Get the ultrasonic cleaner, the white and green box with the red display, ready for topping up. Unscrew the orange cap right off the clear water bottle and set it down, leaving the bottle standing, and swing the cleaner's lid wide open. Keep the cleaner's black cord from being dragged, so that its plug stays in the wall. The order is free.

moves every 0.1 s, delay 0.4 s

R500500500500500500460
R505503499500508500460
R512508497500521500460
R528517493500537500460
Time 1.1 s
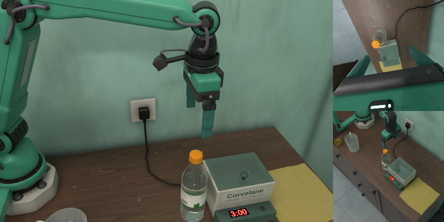C533 R511595383500600500479500598110

R545526488500552500468
R560537484500562500500
R567547482500568500500
R562554483500570500500
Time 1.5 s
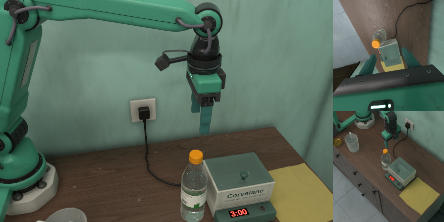C533 R514597383500600500495500600070

R552556486500571499500
R537550490500566499500
R523539494500559499500
R512526497500544499500
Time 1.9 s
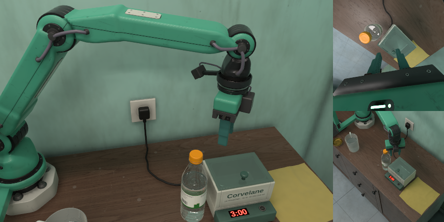C533 R532609378499600500558500582040

R505515499500527499500
R502507499500513500500
hold
hold
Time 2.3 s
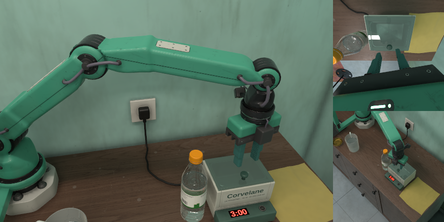C533 R542623376500600500595500531040

R500500500
hold
R499504501
R499511502
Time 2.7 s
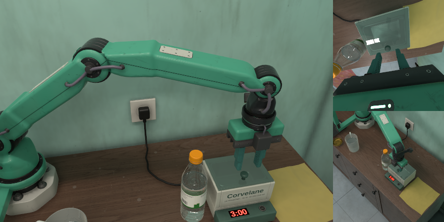C533 R542624376500600500598500520040

R498518502
R498524502
R499523501
R499519501
R500513501
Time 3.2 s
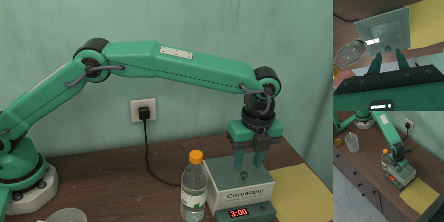C533 R542627376500600500598500520040

hold
R500503500
R500501500500501500476
hold
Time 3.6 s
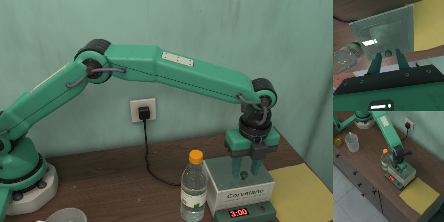C533 R542633376500600500598500520040

hold
R500500500500500500500
hold
R500496500500500500494
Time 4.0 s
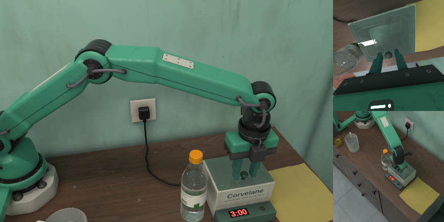C533 R542634376500600500598500520020

R500491501
R499481506
R498469511
R496462520
R494459530
R493463539
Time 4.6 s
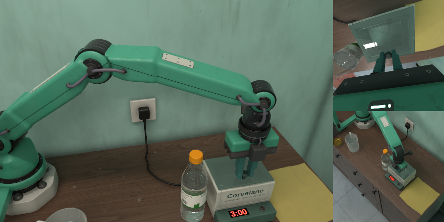C533 R542631377500600500598500520019

R491469546
R491479550
R491489552
R491498549
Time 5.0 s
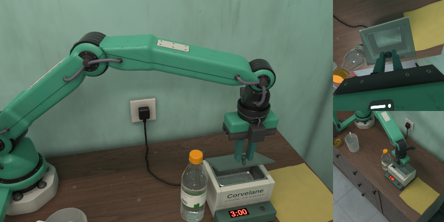C533 R540620384500600500598500520020

R493505543
R495508533
R496508523500500499521
R498507514
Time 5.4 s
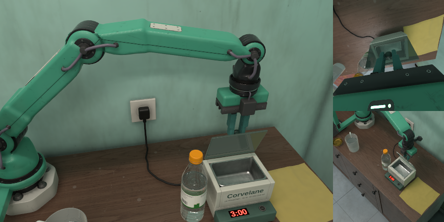C533 R537615400500600500598500520020

hold
R500503503500500500500
hold
hold
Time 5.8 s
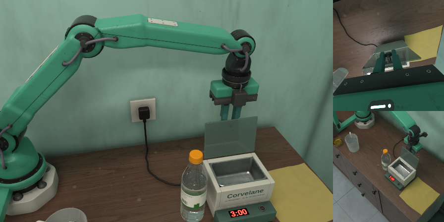C533 R535617408500600500598500520039

R500499501500500500514
R498492502
R495482503500503500500
R485466497500515500500
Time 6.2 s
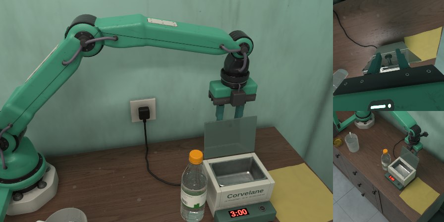C533 R535617408500600500598500520051

R472455487500530500500
R459456468500547500500
R451465450500560500500
R450481434500567501500
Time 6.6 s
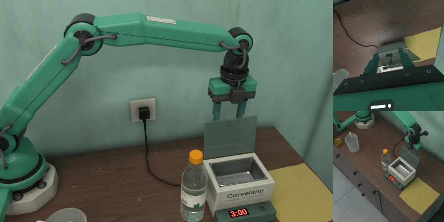C533 R533611408500600500599500513055

R454493426500571501500
R462503428500572501500
R471509436500571500500
R481513452500564500500
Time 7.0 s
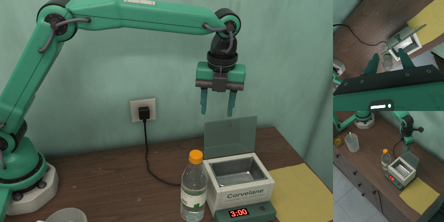C533 R520601394500600500589500455055

R489514467500554500500
R495510482500537500500
R498506491500521500500
hold
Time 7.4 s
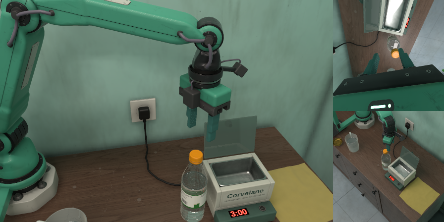C533 R511603375500600500538500407055

hold
hold
hold
R500506500
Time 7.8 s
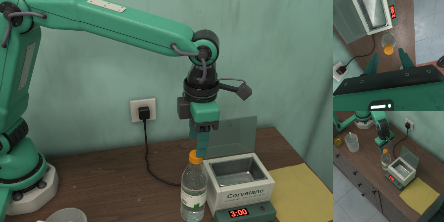C533 R510605372500600500514500401055

R499512500
R499519500
R499521500
R500519500
R500515500500500500460
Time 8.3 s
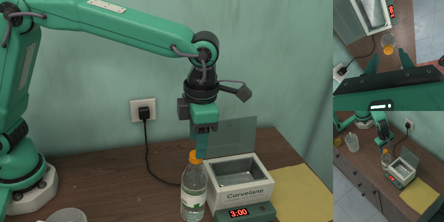C533 R510607372500600500514500401055

R500509500500500500460
R500505500500500500460
R500502500500500500469
R500504500
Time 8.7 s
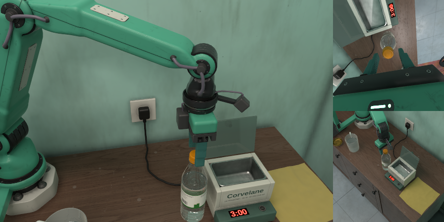C533 R510613371500600500514500401038

R499511500
R498518501
R497520501500496500500
R497521500500491501500
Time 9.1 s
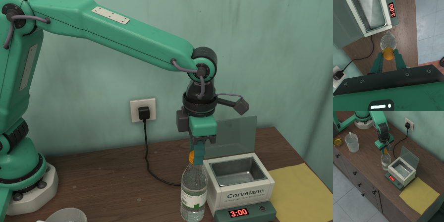C533 R510613371500600500514500401031

R497521500500485501500
R497521500500479502500
R497520500500469502500
R498519500500461502500
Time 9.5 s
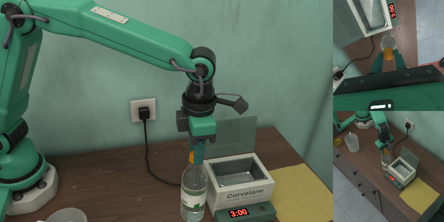C533 R510613372502600500516499401031

R497519500500466502500
hold
hold
hold
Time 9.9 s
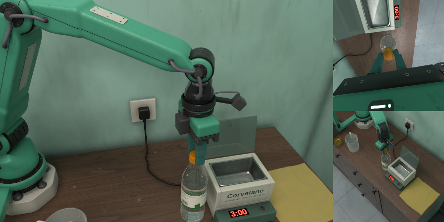C533 R510614372502600500541499409031

hold
hold
R498518501500482503500
R498518501500465503500
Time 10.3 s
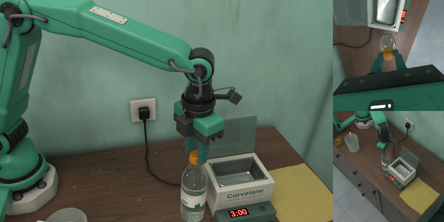C533 R510614372502600500557498418031

R498516501500448502500
R498515500500438502500
R498513500500433502500
R498512500500431502500
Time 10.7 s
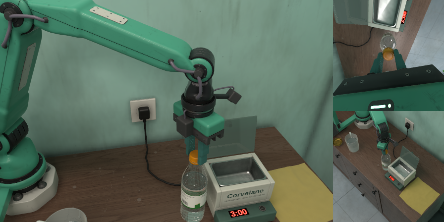C533 R510614372502600500566499425031

R498511500500431502500
R498511500500430502500
R498510500500430501500
R498510500500430501500
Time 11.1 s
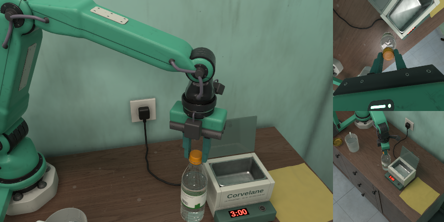C533 R510613372501600500598499481031

R498510501500430501500
R498510500500430502500
R498510500500430502500
R498510500500430502500
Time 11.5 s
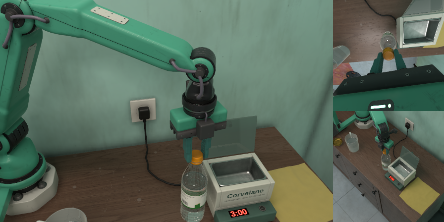C533 R510613371501600500587499550031

R498510500500430501500
R498510500500430501500
R498510500500430501500
R498510500500430501500
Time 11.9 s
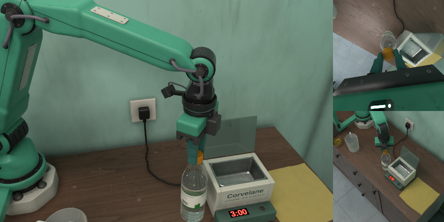C533 R510613372501600500524500597031

R498510500500430501500
R498510500500430501500
R498510500500430501500
R498510500500430501500
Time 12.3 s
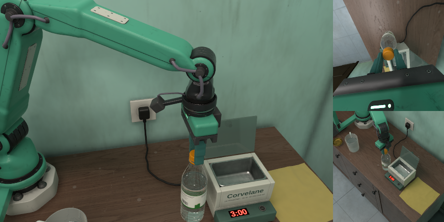C533 R510613372501600500462501593031

R499509500500430501500
R499509500500430501500
R499507500500430501500
R499506500500431501500
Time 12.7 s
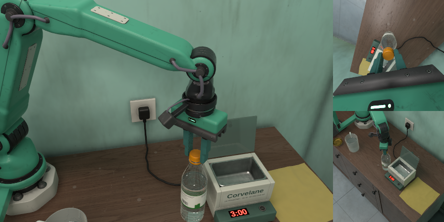C533 R510613372501600500407501537031

R499505500500436501500
R499503500500444500500
R499498500500461500500
R500491500500477500500
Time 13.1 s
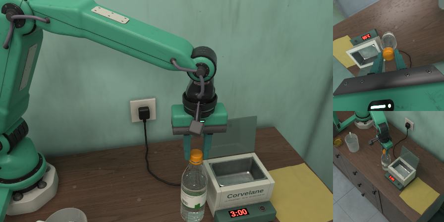C533 R510613372500600500406500467031

R500483500
R501477499
R500481500
hold
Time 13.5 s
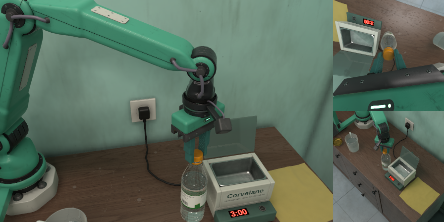C533 R510613372500600500426500433031

hold
R500498500
hold
hold
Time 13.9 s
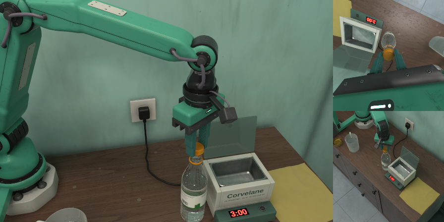C533 R510607372500600500428500431031

R493498501
R483497504500501500500
R465497508500502500500
R450502512500503501500
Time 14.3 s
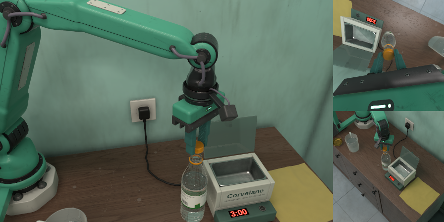C533 R510606372500600500428500431031

R443520514500503501500
R445541513500503501500
R454562511500503501500
R463574509500503500500
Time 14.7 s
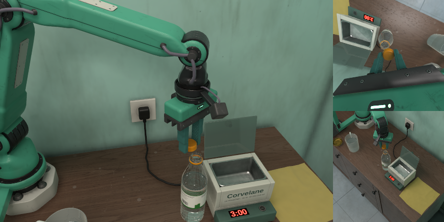C533 R500606374500600500426500432031

R472580507500503500500
R479581505500504500500
R485577503
R489571502500503500500
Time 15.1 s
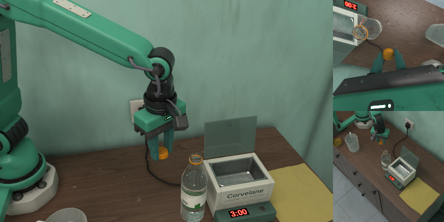C533 R488621377500600500425500434031

R492562502500503500500
R495554501
R497545501
R498536501
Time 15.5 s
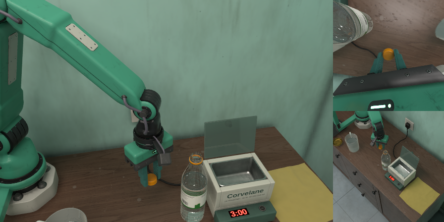C533 R482647378500600500422500437031

R499527501
R499519500
hold
hold
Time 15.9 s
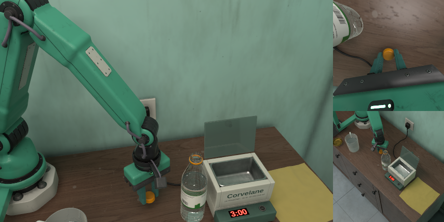C533 R481660378499600500421500438031

R500502500
hold
hold
hold
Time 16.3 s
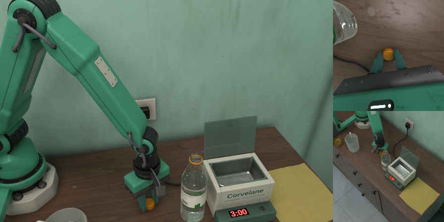C533 R481664378500600500421500438031

R500500500500500500518
hold
hold
hold
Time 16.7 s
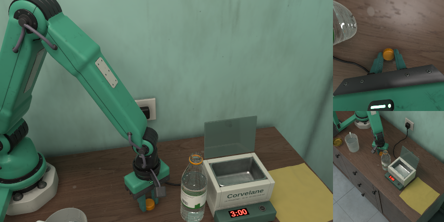C533 R481664378500600500421500438031

R500498500
R500490500
R499479500
R495458502
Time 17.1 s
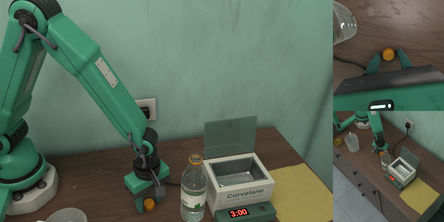C533 R481664378500600500421500438049

R490439504
R481426507
R474424509
R473436509500500500500
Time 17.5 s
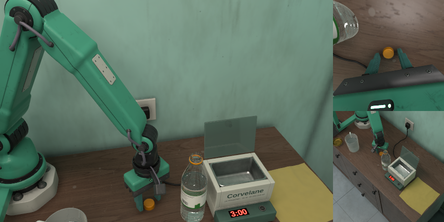C533 R480660378500600500421500438049

R476453508
R483473505
R490486503
hold
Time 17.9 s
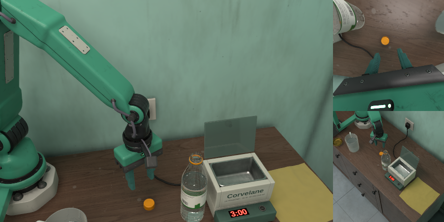C533 R473636381500600500421500438049

hold
hold
hold
hold
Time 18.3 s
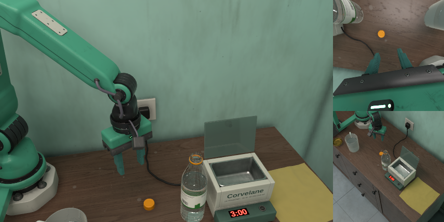C533 R470631382500600500421500438049

hold
hold
hold
hold
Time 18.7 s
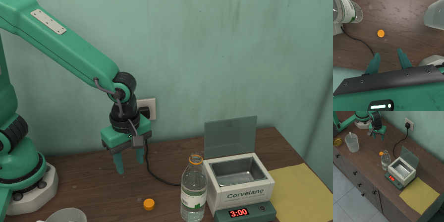C533 R470631382500600500421500438049

hold
hold
hold
hold
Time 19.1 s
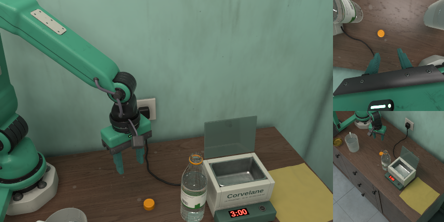C533 R470631382500600500421500438049

hold
hold
hold
hold
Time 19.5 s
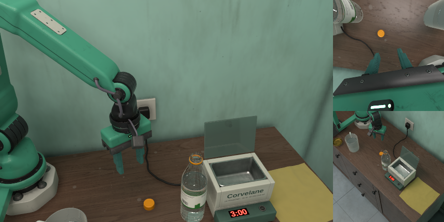C533 R470631382500600500421500438049

hold
hold
hold
hold
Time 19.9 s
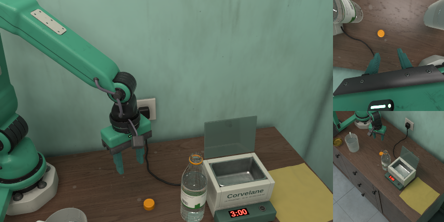C533 R470631382500600500421500438049

done
